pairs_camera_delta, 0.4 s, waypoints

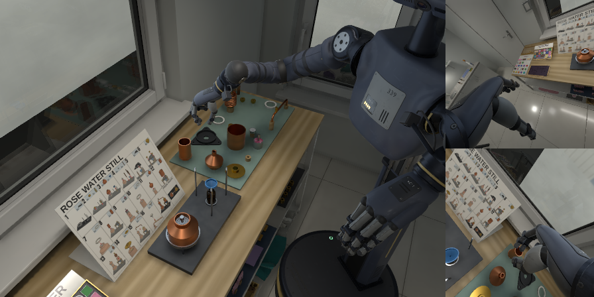R -64 -96 1301, -2 75 66, -99 -10 9, 19, tips 15 30 124, 24 64 125, 6 64 125, -10 40 66, -21 39 60. L 271 147 679, -1 74 67, 94 -21 26, 96, tips 15 12 123, 21 -106 124, 4 -106 125, -13 -107 122, -28 -104 102. Base. Camera 1077, 2 -75 -66

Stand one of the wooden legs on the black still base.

R: position x=+31 y=-100 z=+102 rotation rx=-0.3 ry=+13.9 rz=+12.3 grip=+1 thumb thumb_x=+0 thumb_y=+0 thumb_z=+1 middle middle_x=+0 middle_y=+1 middle_z=+0 ring ring_x=+0 ring_y=+0 ring_z=-1 little little_x=+0 little_y=+0 little_z=+0 | L: position x=+0 y=+0 z=+0 rotation rx=-0.1 ry=+0.0 rz=+0.0 | base forward=+0 left=+0 turn_left=+0.0
